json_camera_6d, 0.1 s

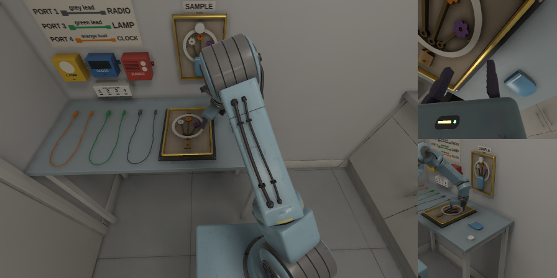R 18 -98 843, -22 49 84, 58 -62 52, 66. Camera 671, 0 -62 -78
{"arm": {"position": [0.018, -0.098, 0.843], "rotation": [-0.780, -0.609, 0.145, 0.584, -0.625, 0.518], "gripper": 0.066}}

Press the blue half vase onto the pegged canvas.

{"arm": {"position": [0.070, -0.105, 0.850], "rotation": [-0.892, -0.452, -0.017, 0.352, -0.716, 0.603], "gripper": 0.066}}
